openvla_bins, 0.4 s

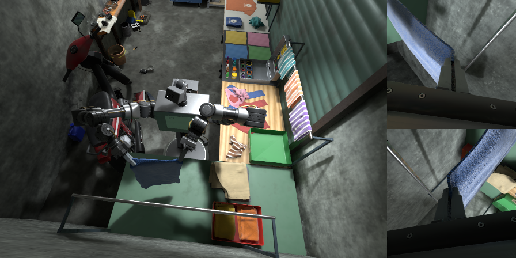R -310 177 946, 62 76 21, -8 -21 98, 3. L -68 155 952, -48 86 14, 8 20 -98, 3. Base. Camera 2278, 2 -48 -88

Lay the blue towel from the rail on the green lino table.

129 146 179 163 123 126 2 129 142 180 163 124 126 5 128 128 128
